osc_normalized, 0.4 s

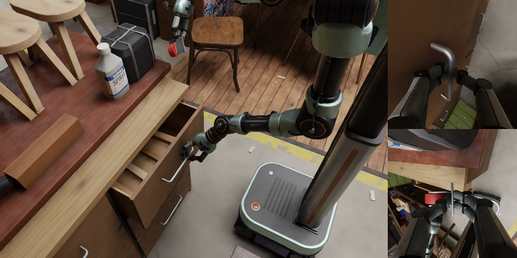R 624 16 447, -6 55 -84, 8 -83 -55, 0, tips 0 -7 144, 12 8 146, -12 7 146. L 428 301 136, 53 34 -78, -83 1 -56, 0, tips 0 4 143, 12 -3 144, -12 -10 146. Camera 54 847 1096, 34 -55 -77, -87 -49 -4

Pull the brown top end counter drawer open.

[-0.005, 0.001, 0.002, 0.000, 0.000, 0.000, 1.00, 0.000, 0.000, 0.000, 0.000, 0.000, 0.000, 0.000, 0.000, 0.000, -0.534, 0.002, 0.003, 0.000, 0.000, 0.000, 1.00, 0.000, 0.002, 0.006, 0.000, 0.010, -0.008, 0.000, 0.006, 0.001]
